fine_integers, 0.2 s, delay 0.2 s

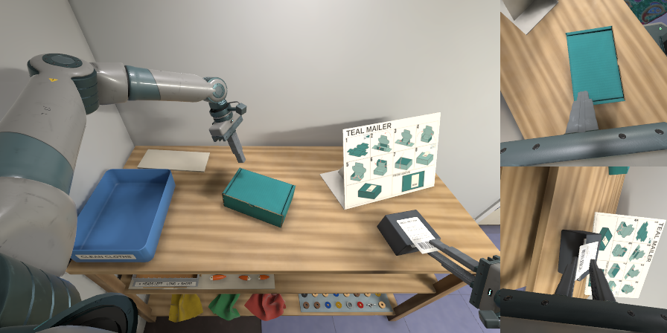R 618 -326 91, 73 50 -47, 39 27 88, 25. L 667 312 162, 0 -34 -94, -100 0 0, 0. Base. Head 24 44. Camera 130 47 712, 66 28 -70, 40 -92 1
61770,-32600,9124,10958,20773,12433,2479,66704,31173,16205,20355,-20296,3600,0,0,0,0,4111,7707

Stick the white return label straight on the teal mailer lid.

61784,-32618,9076,10910,20720,12475,1480,66709,31180,16201,20357,-20298,3600,0,0,3,-1,4141,7695
